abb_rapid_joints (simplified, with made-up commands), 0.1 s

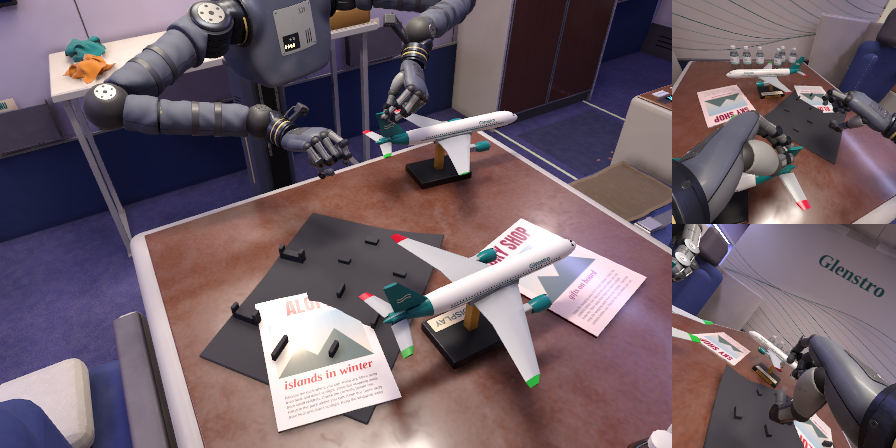R joints 57 75 -84 132 156 51 -80, 534 -246 887, 70 9 -71, 70 9 71, 28, tips 16 17 107, 16 76 108, 6 43 74, -10 40 66, -21 39 59. L joints 82 38 -86 113 66 -39 78, 488 -54 925, -22 -64 -73, -94 34 -1, 0, tips 15 -40 125, 24 -53 126, 6 -54 124, -10 -43 56, -22 -42 51. Torso joints 586. Base. Camera 1185 -827 1444, -60 51 -62, 69 72 -7
T_ROB_R: MoveAbsJ [56.5,74.7,-83.7,132.0,155.5,51.4,-79.5], v10, fine, tool0;
T_ROB_R: g_MoveTo 27.6;
T_ROB_R: Set_thumb [15.6,17.1,106.5];
T_ROB_R: Set_index [16.1,76.1,107.7];
T_ROB_R: Set_middle [6.5,43.2,74.1];
T_ROB_R: Set_ring [-9.9,40.1,66.0];
T_ROB_R: Set_little [-21.2,38.7,59.2];
T_ROB_L: MoveAbsJ [82.0,38.1,-86.2,113.4,66.3,-38.7,78.2], v10, fine, tool0;
T_ROB_L: g_MoveTo 0.0;
T_ROB_L: Set_thumb [14.9,-40.3,124.5];
T_ROB_L: Set_index [24.5,-52.8,125.7];
T_ROB_L: Set_middle [6.4,-54.0,124.5];
T_ROB_L: Set_ring [-10.0,-43.4,55.6];
T_ROB_L: Set_little [-22.0,-41.8,50.9];
Set_torso [586.0];
Set_base [0.0,0.0,0.0];

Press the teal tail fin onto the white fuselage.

T_ROB_R: MoveAbsJ [56.6,74.5,-83.7,132.0,155.8,51.6,-79.8], v10, fine, tool0;
T_ROB_R: g_MoveTo 27.5;
T_ROB_R: Set_thumb [15.5,17.0,106.4];
T_ROB_R: Set_index [16.0,76.2,107.6];
T_ROB_R: Set_middle [6.5,43.1,73.7];
T_ROB_R: Set_ring [-10.0,40.2,66.2];
T_ROB_R: Set_little [-21.8,39.4,59.2];
T_ROB_L: MoveAbsJ [81.2,37.3,-85.6,112.5,62.6,-39.9,82.2], v80, fine, tool0;
T_ROB_L: Set_thumb [19.0,-76.1,105.4];
T_ROB_L: Set_index [18.7,-33.5,116.0];
T_ROB_L: Set_middle [4.7,-37.5,114.8];
T_ROB_L: Set_ring [-10.2,-43.7,55.4];
T_ROB_L: Set_little [-21.6,-41.8,50.8];
Set_base [0.1,0.0,0.0];
